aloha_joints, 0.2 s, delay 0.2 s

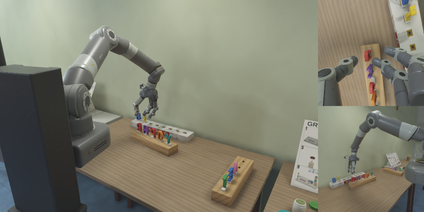R joints -18 57 -32 76 -109 -81 -152, 699 64 171, -9 30 -95, 83 -50 -24, 32, tips 0 -43 176, 30 39 178, 0 13 178, -30 38 178. Torso joints 853. Camera -528 -602 680, 86 39 -32, 41 -91 -2
[-0.306, 0.989, -0.563, 1.326, -1.899, -1.415, -2.659, 0.21, 0.000, -0.043, 0.176, 0.030, 0.039, 0.178, 0.000, 0.013, 0.178, -0.030, 0.038, 0.178, 0.853]

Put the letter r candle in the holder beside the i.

[-0.284, 1.007, -0.532, 1.328, -1.924, -1.439, -2.879, 0.21, 0.000, -0.043, 0.176, 0.030, 0.039, 0.178, 0.000, 0.013, 0.178, -0.030, 0.039, 0.178, 0.853]
